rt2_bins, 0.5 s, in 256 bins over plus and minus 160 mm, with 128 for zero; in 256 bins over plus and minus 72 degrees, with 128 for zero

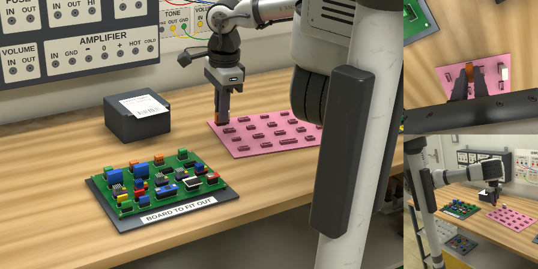R 669 -220 66, 1 0 -100, 92 -39 1, 11. Base. Camera -144 604 628, 64 -61 -47, -68 -73 2

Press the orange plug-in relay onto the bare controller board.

0 108 211 142 128 128 136 254 128 128 128
